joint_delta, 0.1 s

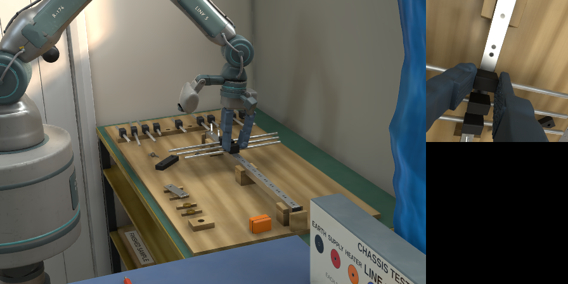R joints 5 42 98 -2 48 -100, 569 -52 84, -13 -1 -99, -98 -12 13, 26. Torso joints 148. Base. Camera 177 -1748 707, 19 92 -33, 97 -22 -5

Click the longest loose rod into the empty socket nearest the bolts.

R499518498497490503491 T499 B500500500
